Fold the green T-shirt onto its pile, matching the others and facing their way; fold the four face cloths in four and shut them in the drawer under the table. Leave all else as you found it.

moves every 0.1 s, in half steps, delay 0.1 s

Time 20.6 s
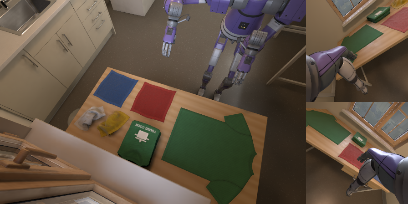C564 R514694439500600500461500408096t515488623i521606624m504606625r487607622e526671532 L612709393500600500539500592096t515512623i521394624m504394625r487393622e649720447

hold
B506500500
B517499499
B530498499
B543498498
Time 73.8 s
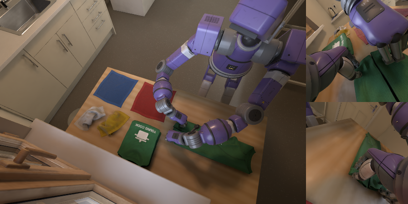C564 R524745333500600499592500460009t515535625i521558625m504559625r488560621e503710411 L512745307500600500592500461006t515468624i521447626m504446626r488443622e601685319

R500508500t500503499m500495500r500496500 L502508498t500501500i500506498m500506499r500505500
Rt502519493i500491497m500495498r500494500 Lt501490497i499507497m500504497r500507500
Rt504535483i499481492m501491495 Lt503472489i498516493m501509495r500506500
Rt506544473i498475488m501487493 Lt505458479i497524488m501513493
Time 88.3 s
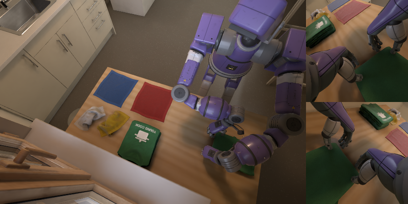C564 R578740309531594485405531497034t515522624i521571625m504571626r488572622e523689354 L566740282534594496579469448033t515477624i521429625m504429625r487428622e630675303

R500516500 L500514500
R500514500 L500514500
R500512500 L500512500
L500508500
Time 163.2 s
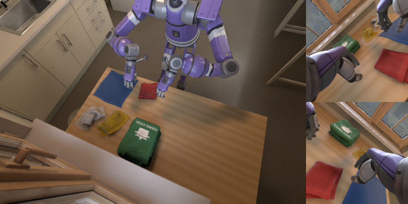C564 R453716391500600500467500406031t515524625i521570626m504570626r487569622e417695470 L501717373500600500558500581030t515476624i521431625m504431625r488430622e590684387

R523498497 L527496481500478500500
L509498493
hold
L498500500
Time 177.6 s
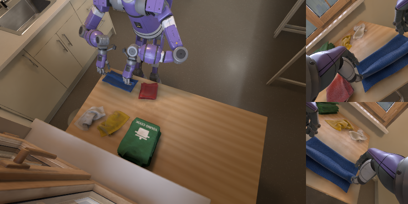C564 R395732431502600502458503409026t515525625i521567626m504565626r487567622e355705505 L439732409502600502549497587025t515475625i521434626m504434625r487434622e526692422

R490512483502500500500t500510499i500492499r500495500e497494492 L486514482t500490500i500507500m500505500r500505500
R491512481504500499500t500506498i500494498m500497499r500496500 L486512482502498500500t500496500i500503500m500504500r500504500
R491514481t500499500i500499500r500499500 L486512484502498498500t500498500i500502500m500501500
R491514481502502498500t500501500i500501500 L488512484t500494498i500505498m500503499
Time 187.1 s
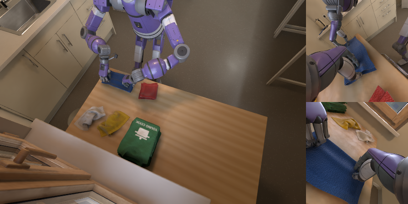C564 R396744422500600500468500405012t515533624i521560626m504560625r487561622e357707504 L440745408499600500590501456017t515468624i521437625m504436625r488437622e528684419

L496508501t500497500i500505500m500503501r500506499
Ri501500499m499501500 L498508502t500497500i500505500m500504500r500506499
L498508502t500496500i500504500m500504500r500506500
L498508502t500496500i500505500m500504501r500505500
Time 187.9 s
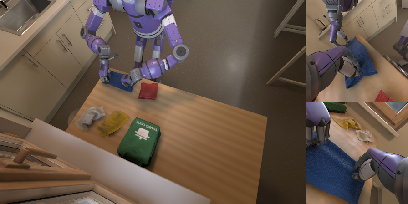C564 R396744422500600500468500405012t515533624i522561625m503560625r487561622e357707505 L438745409499600500590501456003t515464626i521446626m504446626r488451622e527685419

Lt500495499m500506500
Lt502478492i499511496m500505497
Rm500501500 Lt504462482i498522491m501511494
Rt499500500 Lt507451470i497529484m501514491
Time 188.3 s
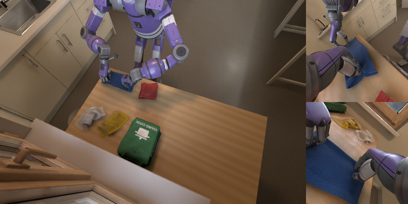C564 R397744422500600500468500405012t515533624i521560626m504560626r487561622e357707505 L438745409499600500590501456000t515461625i521447626m504448625r487453622e527685419

Lt507453471m501514492
L504506499t505461478i498521489m499509494r500497500
L504502501t501487493i499501498m498497498r499488501
L504498499t500513499i499484500m498483500r499479500e503492496
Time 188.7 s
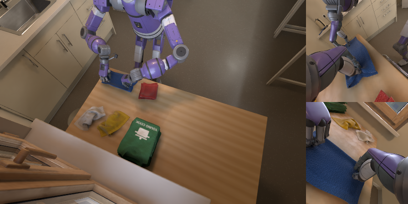C564 R397744422500600500468500405012t515533624i521560626m504561625r487561622e357707505 L438745409499600500590501456000t515459625i522446626m505447625r488451622e527685419

L506496497502500502500t500520500i500481500m500481501r500477501e506492499
L507494495501500504500t500523501i500482499m499482501r501487499
L506494497501500504500t500512500i500488498m499489500r501494499
Ri501500500 L506494497503500505500t500503500i500497499m500498500
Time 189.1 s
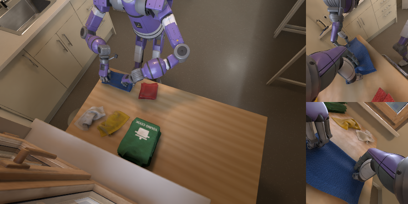C564 R397744422500600500468500405012t515533624i521560625m504561625r487561622e357707505 L439743408497600501590503456040t515480624i521425625m504425625r488428622e529683419

Rt500499500 L506494497503500505500t500499500i500502500m500502500
L507494495503500505500m500503500
L506494497503500506500m500502500
L506494497
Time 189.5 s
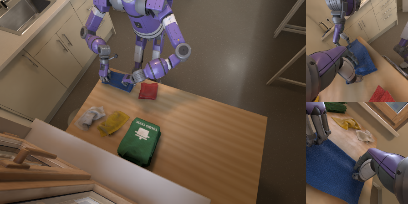C564 R396744422500600500468500405012t515533624i522560625m504561625r487561622e357707505 L441742407493600504590508456037t515479624i521427625m504427625r488427622e531683420

L506492497501500504500
Ri499500500 L509492495503500505500
L508494497503500505500
L505496497501500504500
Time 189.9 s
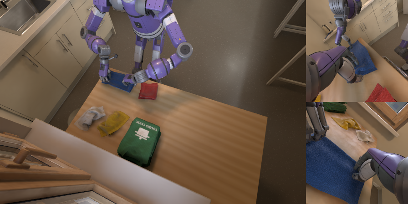C564 R397744422500600500468500405012t515533624i521560625m504561625r487561622e357707505 L442740407490599505589512456037t515479624i521427625m504428625r488427622e533683421

Rt501500500i500501500m499500501
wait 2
Rm500501500
L500502502t500504500i500497500m500496500r500496500
L498506502
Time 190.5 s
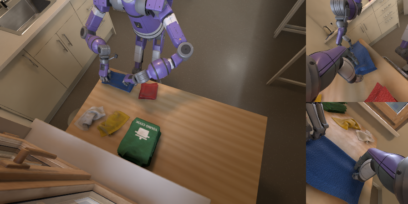C564 R397744422500600500468500405012t515533624i521560625m503560625r487561622e357707505 L442740407488599505589513456038t515480624i521426625m504427625r488426622e533683421

L496508501t500503500
L495508503
Rm501500500 L495508503
L495508503
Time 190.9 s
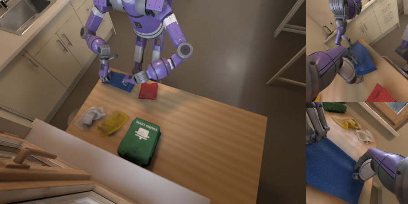C564 R397744422500600500468500405012t515533624i521560625m504560625r487561622e357707505 L441742407488599505589513456043t515483624i521424625m504424625r488423622e533684421

Ri501501500 L496510501
L498510502
Rm500501500 L500510500
Rt499500500 L500510500
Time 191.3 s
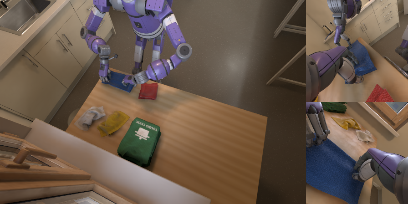C564 R396744422500600500468500405012t515533624i522560625m504560625r487561622e357707505 L441744408489599506589513456043t515483624i521424625m504424625r488423622e532685421

L500510500
L500510500
Ri499500501 L500510500
Rm499500500
hold
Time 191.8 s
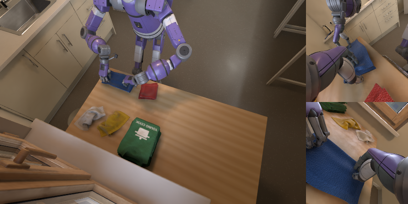C564 R397744422500600500468500405012t515533624i521561626m504561625r487561622e357707505 L441745408489599505589512456043t515482624i521424625m504424625r488423622e532686421

hold
L498508502502500502500t500497501i500503501m500504500r500504500
Rm500500501 L496508501503500505500t500496501i500504501m500505500r500505500
Rt501500501 L494510503503500506500t500495500i500504500m500505500r500505500
Ri500500499 L493510505503500506500t499494500i500506500m500505500r500505500
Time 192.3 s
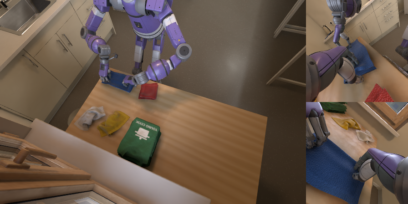C564 R397744422500600500468500405012t515534624i521560626m503561625r487561622e357707504 L441745407488599506589514457041t516483625i521427626m504427625r488427622e532686422

Rt501500500m501500500 L493512505505500507500i500506500m500505500r500505500
L493512505505500507500i500505500m500505500r500505500
L493512505503500506500t500494500i500506500m500505500r500505500
Ri501500500 L493512505503500506500t500494500i500506500m500505500r500505500
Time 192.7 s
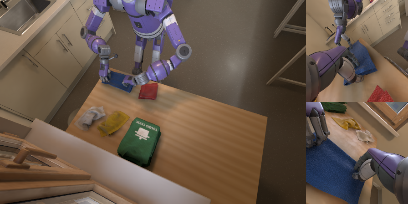C564 R397744422500600500468500405012t515534624i521560625m504560626r487561622e357707505 L440745408485599507589517457032t515481625i521433626m504433625r488433622e531687422

Rt500499500 L493512507505502507500t500494500i500506500m500505500r500505500
L493512507505502509500t500493500i500506500m500505500r500505500
L493512505505500509500t500493500i500506500m500505500r500505500
Ri500500501 L493512505t500493500i500506500m500505500r500505500
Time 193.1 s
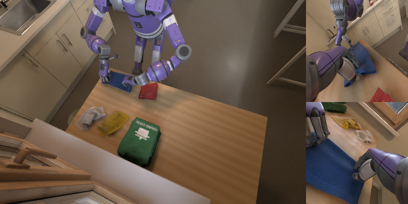C564 R397744422500600500468500405012t515533624i522560625m504560625r487561622e357707505 L438744409480598509588522457020t515475625i521441626m504440625r488440622e531688423

L493512505503500505500t500493500i500507500m500506500r500505500
Rm499500500 L495512505503500506500t500492500i500508499m500506500r500505500
Ri499501500 Lt500492500i500508498m500506500r500505500
L497512504t500492499m500506499r500505500
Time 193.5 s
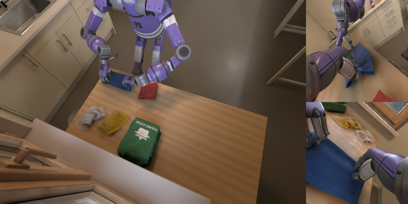C564 R397744422500600500468500405012t515533624i521560626m504560625r487561622e357707505 L437745409477597511587525458007t515469625i521448626m504446626r488446622e531689423

Lt500497499i499504499m500507499r500505500
Lt501486496i499508497m501505497r500505500
Lt503469488i498518492m501509495
Lt506455477i497525487m501513492
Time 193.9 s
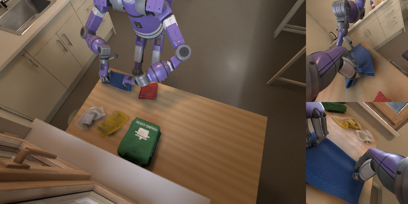C564 R397744422500600500468500405012t515533624i521560626m503560625r487561622e357707505 L437745409476597511587526458004t515469625i521450625m504449626r487452622e531689423

Rm501501500 Lt507452473i497527485m501514492
hold
Ri501501500
Lt506453473i496528484
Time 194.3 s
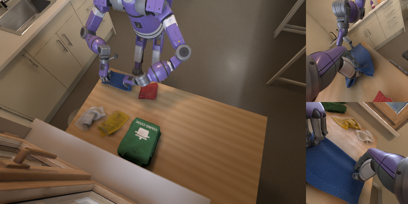C564 R397744422500600500468500405012t515533624i521560625m504561625r487561622e357707505 L437745409476597511587526458001t516466625i521450626m505449626r488453622e531690423

R500500500 L500506502m500515492
R500484500t501499501 L498488502499500496500
R496466499 L494468503497500492500e498474484
R479446503i500499500 L487458504495500489500
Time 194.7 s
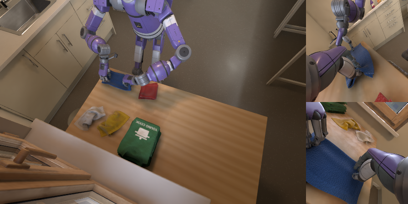C564 R396741422500600500468500405014t516532625i521561625m504561625r487561622e357706504 L436742410479597510587523457001t516465625i522450626m505450626r488453622e531687422

R462436509t500501499m500499500 L483460508495500489500
R447436515t499501499 L476464513495500491500
R439444516 L472466514497500492500
R444460512 L474474511497500494500
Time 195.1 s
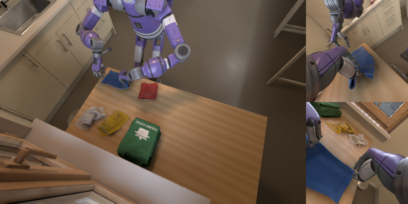C564 R386728425500600500468500405012t515533624i521560625m504560625r487561622e349699507 L432734412486599507589515457000t516465625i522450626m505450626r488453622e528683418

R453470508e473466522 L479482509497500494500
R459476504e477468521 L483488510
R455476504 L480486511499502496500
R440474508 L470486516497502494500
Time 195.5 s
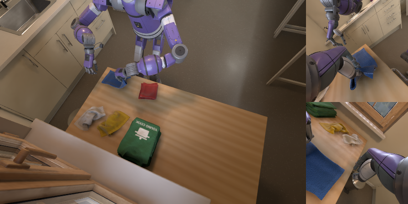C564 R376721426500600500468500405012t515533624i521560625m504560625r487561622e344692512 L427730414490599505589511456000t516465625i522450626m505450626r488453622e523681416

R424472512 L459484519495500491500
R417478513 L455484522495500491500
R420486511 L454488524495500491500
R430494512 L453494522495500491500
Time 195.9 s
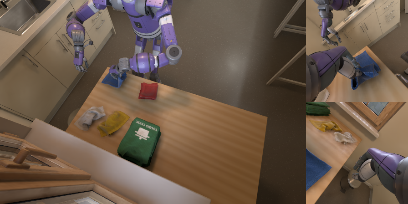C564 R359717429500600500468500405012t515533624i521560625m504560625r487561622e339684521 L418727418497600502590504456000t516466625i522450626m505450625r488453622e513679413

R442498512 L453500522495500489500e441488488
R465500507 L454506524495500489500
L457508522495500491500
L459514521495500491500
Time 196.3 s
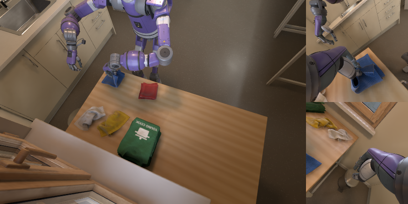C564 R351716430500600500468500405012t515533624i521560625m504560625r487561622e338680525 L408728423504600498590496456000t516466625i522450626m505451625r488453622e500678411

L463520517495500491500
L465524517495500491500
L470526514495500491500
L476530513495500491500
